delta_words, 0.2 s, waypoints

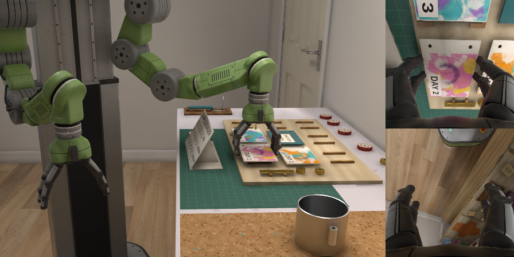R -285 460 907, 0 100 0, 88 0 47, 126, tips 18 -74 147, 18 74 147, -18 74 147, -18 -74 147. L 196 454 1196, 0 100 0, 100 0 3, 96, tips 18 56 147, 18 -56 147, -18 -56 147, -18 55 147. Base. Camera 490, 0 31 95, 100 0 0

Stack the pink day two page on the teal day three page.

R right 0 tipaway 0 L right 5 up 28 away 9 tipaway 0 close 15t500494500i500512501m500512501r500487501 B500500500
